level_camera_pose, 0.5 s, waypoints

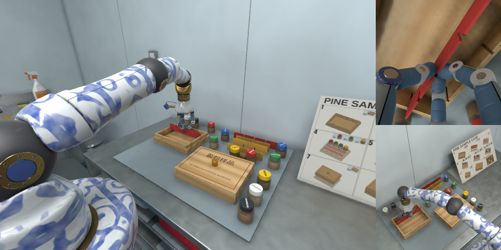R -31 368 816, -2 100 1, 65 1 76, 0, tips 0 -10 144, 5 4 143, -6 4 142. Base. Camera 1282, -2 39 92, 100 5 0
R492592454498600501565501576000t500500500i500500500m500500500 B500500500

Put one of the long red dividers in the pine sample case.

R492597454498600501565501576001t500514492i485490489m515491489
